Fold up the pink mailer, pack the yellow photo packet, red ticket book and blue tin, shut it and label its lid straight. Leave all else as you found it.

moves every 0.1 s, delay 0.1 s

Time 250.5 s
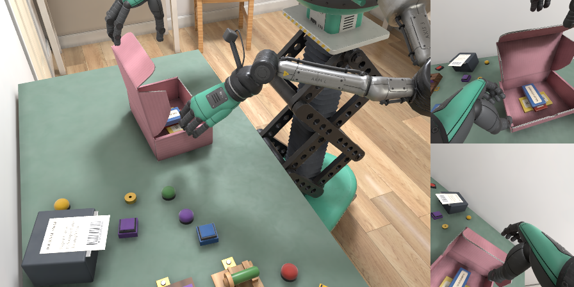C543 R456601449485599494411484457084t515497624i521596625m504596625r487596622l473595607e491592541 L490642430477586545586496551042t515482624i521425625m504424625r487424622l473422609e606603406

hold
R500500501499500501500
hold
R500507499 L500504500
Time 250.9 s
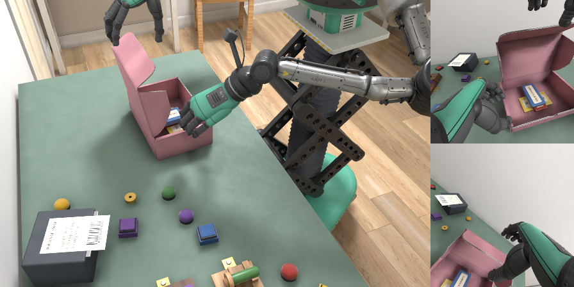C543 R456601449484598493411482457084t515497624i521596625m504596625r487596622l473595607e491592541 L490642431477586545586496551042t515482624i521425625m504424625r487424622l473422609e606603406

R499519500 L499512501
R499529501 L498516502
R498532501 L498513502
R498532500 L499510501
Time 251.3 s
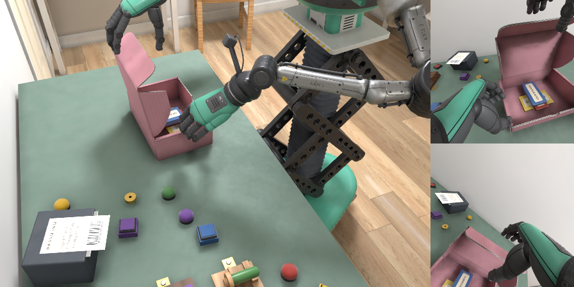C543 R456609449484598493411482457084t515497624i521596625m504596625r487596622l473595607e492597543 L489646431477586545586496551042t515482624i521425625m504424625r487424622l473422609e606606407

R498531500 L500509501
R504524502 L501507501
R514512507
R522502511500500499500 Lt498500500
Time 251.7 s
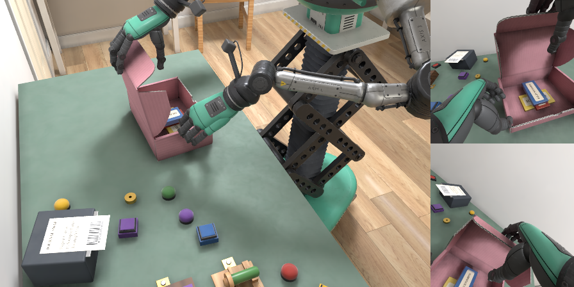C543 R457620450484598493411482457084t515497624i521596625m504596625r487596622l473595607e493603546 L489648431477586545586496551042t516482624i521425625m504424625r487424622l473422609e606606407

R524500512501500497500e499505508 Li499500500
R524501512503500495500e500503506
R523502511503500494500e501503504
R523503511504500492500 Lt497500501
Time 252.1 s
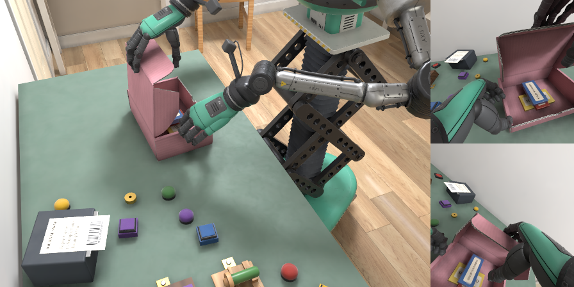C543 R467620455488599494411487457084t515497624i521597625m504597625r487597622l473595607e494605549 L489648431477586545586496551042t516482624i521425625m504424625r487424622l473422609e606606408

R521506510505500489500e501501499
R519507508507500487500t500502500i500498500r500495500l500498501e498495498
R514509506507500486500t500508501i500495501m500498500l500497501e495490497
R510512505506500488500t501511501i500493501m500497500e494490500 Lt496500500
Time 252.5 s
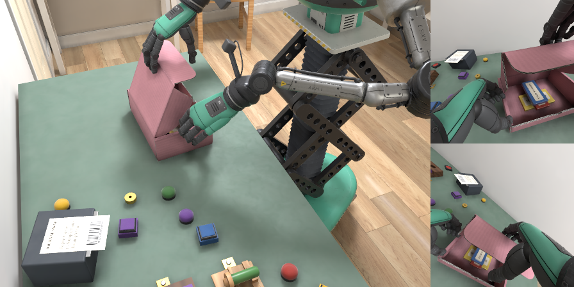C543 R476623459503600501410503457083t515499625i521596625m504597625r487595622l473594607e493604549 L489648431477586545586496551042t516481625i521425625m504424625r487424622l473422609e606606407

R506514503504500492500t500505501i500496501m500498500r500499500e494492504 Lt496501500
R502518501500500499500t500503500i500496500m500497500l499499501e496497508
R500522500497500507500e499506512 Lt495501500i500499501
R500519500496500509500l500498501e500509512
